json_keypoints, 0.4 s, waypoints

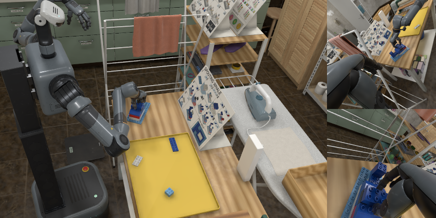R 473 -33 889, 0 0 -100, 82 57 0, 15, tips 16 23 123, 25 65 125, 6 45 64, -14 43 56. L 279 410 1204, 1 0 -100, -66 75 0, 96, tips 17 13 122, 29 -106 123, 6 -107 125, -18 -107 121. Base. Camera -72 -1281 2129, 37 63 -68, 89 -44 7
{"right": {"points": [473.6, -33.8, 1008.6, 458.9, -43.3, 888.6, 488.0, -23.4, 888.6], "thumb": [16.0, 23.4, 123.3], "index": [25.2, 65.4, 124.6], "middle": [5.6, 45.0, 63.7], "ring": [-13.6, 42.7, 56.2]}, "left": {"points": [278.1, 410.3, 1324.0, 240.3, 453.8, 1203.8, 317.0, 366.7, 1204.2], "thumb": [16.9, 12.7, 121.9], "index": [29.1, -106.0, 123.5], "middle": [5.6, -106.9, 124.6], "ring": [-18.0, -107.0, 121.0]}, "base": [0.0, 0.0, 0.000]}

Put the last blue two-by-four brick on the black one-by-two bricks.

{"right": {"points": [473.8, -33.5, 1018.9, 457.1, -44.5, 898.9, 490.0, -21.9, 898.9], "thumb": [15.8, 20.5, 123.4], "index": [25.3, 68.2, 124.7], "middle": [5.6, 45.0, 63.6], "ring": [-13.5, 42.8, 56.1]}, "left": {"points": [278.9, 410.3, 1324.2, 241.1, 453.8, 1204.0, 317.8, 366.7, 1204.4]}}
